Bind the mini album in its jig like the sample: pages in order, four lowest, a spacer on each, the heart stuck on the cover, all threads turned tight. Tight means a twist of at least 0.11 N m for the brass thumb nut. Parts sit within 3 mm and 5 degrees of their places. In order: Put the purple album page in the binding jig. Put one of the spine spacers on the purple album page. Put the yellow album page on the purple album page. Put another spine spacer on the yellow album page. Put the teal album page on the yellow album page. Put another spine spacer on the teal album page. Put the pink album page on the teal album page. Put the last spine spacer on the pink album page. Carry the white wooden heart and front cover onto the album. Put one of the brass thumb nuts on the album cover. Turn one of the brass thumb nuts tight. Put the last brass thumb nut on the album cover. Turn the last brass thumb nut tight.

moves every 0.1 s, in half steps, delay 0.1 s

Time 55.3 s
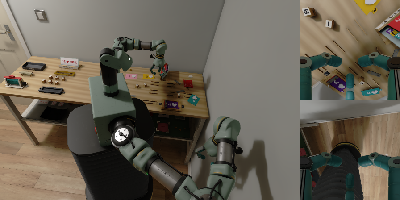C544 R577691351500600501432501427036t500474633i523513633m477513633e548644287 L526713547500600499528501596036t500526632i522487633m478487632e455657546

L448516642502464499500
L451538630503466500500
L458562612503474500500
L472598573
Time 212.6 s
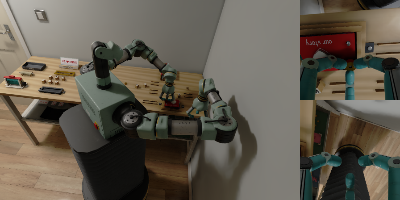C544 R581708430500600500466500406036t500474633i523513633m478513633e579645359 L544740499500600500404500472016t500516632i513492632m486492633e485650524

L496498501500518500500t500503500i503499500m497498500
Lm498499500
Lt500501500m498499500
hold
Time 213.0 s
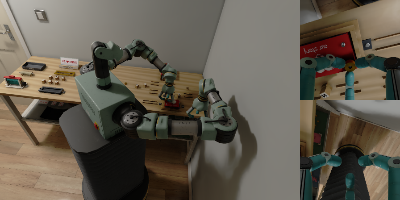C544 R581708430500600500466500406036t500474633i523513633m478513633e579645359 L544740499500600500401500485023t500520632i516490632m483490633e486649524

L497498500500492500500i501500500
L497498500500452500500m500500499
L497496500500406500500
L497496500500368500500e498522504
L498496501499354498500
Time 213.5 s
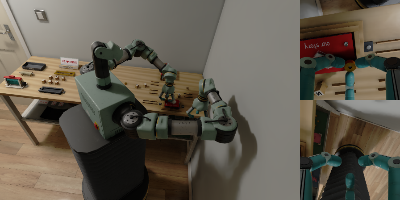C544 R581708430500600500466500406036t500474633i523513633m478513633e580645359 L544740499500600500406500465024t500520632i517490633m483490632e486650524

L498498501499350498500
L498498501499350498500
L497498500500348500500
L497498500500348500500
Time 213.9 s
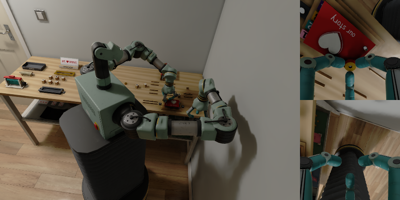C544 R581708430500600500466500406036t500474633i523513633m478513633e579645359 L544740499500600500463500407024t500520632i517490633m483490632e484653526

L497496500500348500500
L496496501500350500500
L496498501500350500500
L496498501500350500500
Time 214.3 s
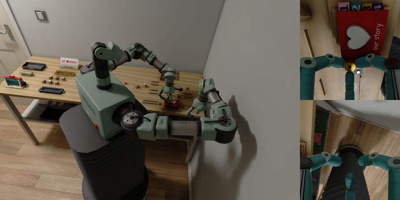C544 R581708430500600500466500406036t500474633i523513633m478513633e579645359 L544740499500600500547500412024t500520632i517490633m483490632e484656527

L497498500500350500500
L497498500500350500500
L497498500500350500500
L497498500500348500500
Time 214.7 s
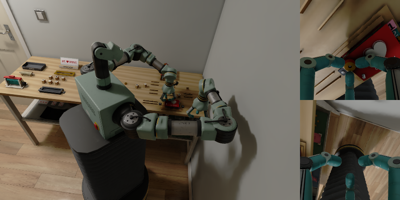C544 R581708430500600500466500406036t500474633i523513633m478513633e579645359 L544740499500600500597500477024t500520632i517490633m483490632e483659527

L497498500500348500500
L497498500500348500500
L497498500500350500500
L497498500500350500500
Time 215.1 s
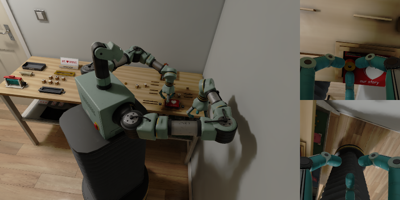C544 R581708430500600500466500406036t500474633i523513633m478513633e579645359 L544740499500600500581500559024t500520632i517490633m483490632e482663528

L497498500500350500500
L497498500500350500500
L497496500500350500500
L497496500500348500500
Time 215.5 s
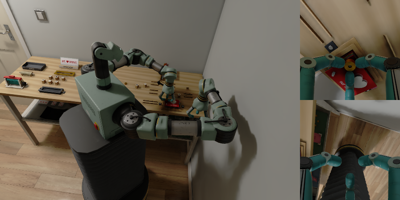C544 R581708430500600500466500406036t500474633i523513633m478513633e579645359 L544740499500600500509500600024t500520632i517490633m483490632e481668528

L497496500500348500500e498542494
L497498500500348500500t500496500i496502500m503502500
L497498500500350500500m504503500
L497498500500366500500t500496500i496502500
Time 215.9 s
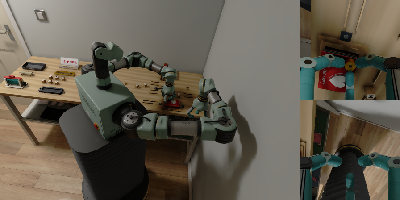C544 R581708430500600500466500406036t500474633i523513633m478513633e579645359 L544740499500600500430500571022t500519632i516491633m483490632e480674528

L497498500500448500500t500501500i499500500m504503500
L497500500500542500500t500499499i497502498m503502498
L497500500500618500500t500498498i496503497m504503497
L497498500500648500500
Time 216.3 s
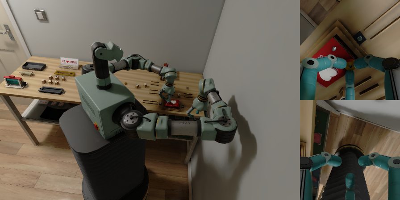C544 R581708430500600500466500406036t500474633i523513633m478513633e579645359 L544740499500600500406500535017t500517632i514492633m486492633e479678527

L496498501500656500500m503501498
L496498501499656498500
L496498501499656498500
L497498500499656498500
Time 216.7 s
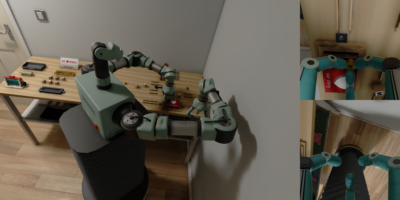C544 R581708430500600500466500406036t500474633i523513633m478513633e579645359 L544740499500600500465500594016t500517631i513492632m486493632e480671528

L498498501500658500500
L497498500502658499500
L497498500502658499500
L497498500500656500500
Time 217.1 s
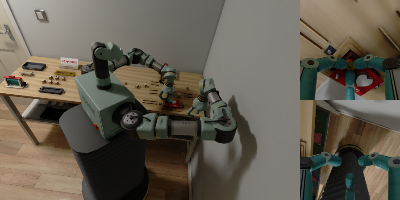C544 R581707430500600500466500406036t500474633i523513633m478513633e579645359 L544740499500600500551500586016t500517631i513492632m486492632e481666528

L497498500500656500500
L497498500500656500500
L497498500500658500500
L497498500500658500500t500498500i497504498
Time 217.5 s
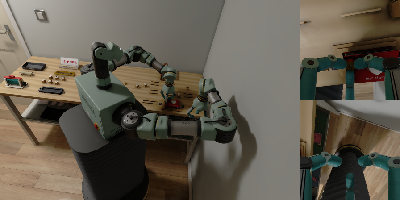C544 R581708430500600500466500406036t500474633i523513633m478513633e579645359 L544740499500600500600500504016t500517631i513492632m487492632e483660528

L499498498500658500500
L499498498500656500500
L499498498500656500500
L497498500500656500500
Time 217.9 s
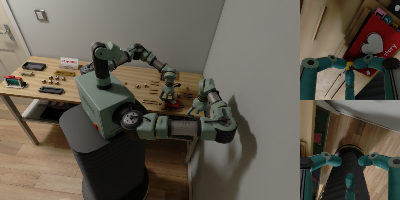C544 R581708430500600500466500406036t500474633i523513633m478513633e579645359 L544740499500600500573500432016t500517632i514492632m487492632e483656527

L497498500500658500500
L497498500500658500500t500498499i497505497m503503498
L496498498500658500500
L496498498500656500500
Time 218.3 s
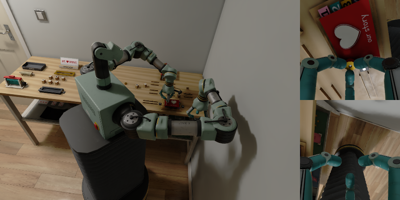C544 R581708430500600500466500406036t500474633i523513633m478513633e579645359 L544740499500600500482500402016t500517632i514492632m487492632e485652525

L496498498500656500500
L496498498500652500500i497504497m503502498
L496498498500630500500t500499499i499501499m501501499
L496498498500600500500t500501500i501499500m500499500
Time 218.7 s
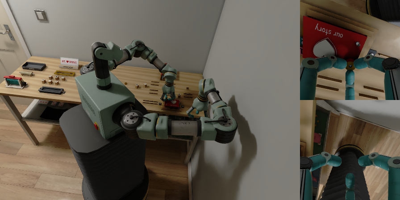C544 R581708430500600500466500406036t500474633i523513633m478513633e579645359 L544740499500600500419500442016t500517632i513492632m486492632e485651525

L497498500500560500500t500503500i502499500m498499500
L497498500i503499500m498498500
hold
L498498501500502500500i502499500
